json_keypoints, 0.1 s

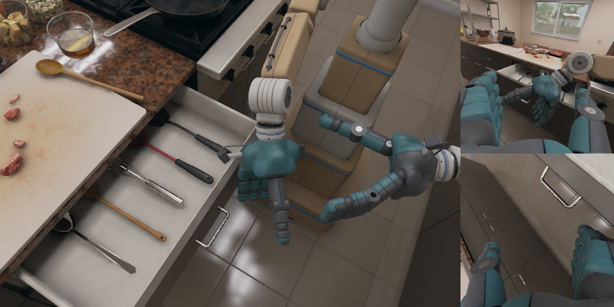R 652 -32 876, 48 38 -79, -60 -52 -61, 156, tips 0 -96 181, 43 93 184, 14 93 184, -14 93 184, -43 93 184. L 576 40 1042, 43 -88 -19, -87 -46 15, 156, tips 0 97 180, 43 -93 183, 14 -93 183, -14 -93 183, -43 -93 183. Camera 979 -5 1612, -48 -21 -85, -50 86 7
{"right": {"points": [594.7, -77.5, 971.0, 704.7, 13.8, 929.5, 599.5, -78.4, 822.1], "thumb": [0.0, -95.9, 180.6], "index": [42.7, 92.9, 183.6], "middle": [14.2, 92.9, 183.6], "ring": [-14.2, 92.9, 183.6], "little": [-42.7, 92.9, 183.6]}, "left": {"points": [524.2, 145.8, 1064.2, 499.1, -0.7, 1055.6, 653.2, 80.6, 1028.4], "thumb": [0.0, 96.6, 180.2], "index": [42.7, -93.4, 183.4], "middle": [14.2, -93.4, 183.4], "ring": [-14.2, -93.4, 183.4], "little": [-42.7, -93.4, 183.4]}}

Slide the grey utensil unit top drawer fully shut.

{"right": {"points": [594.2, -78.0, 973.0, 704.3, 13.3, 931.5, 599.0, -79.0, 824.2], "thumb": [0.0, -95.8, 180.6], "index": [42.7, 92.8, 183.7], "middle": [14.2, 92.8, 183.7], "ring": [-14.2, 92.8, 183.7], "little": [-42.7, 92.8, 183.7]}, "left": {"points": [524.0, 145.8, 1064.3, 499.0, -0.7, 1055.5, 653.1, 80.7, 1028.5]}}
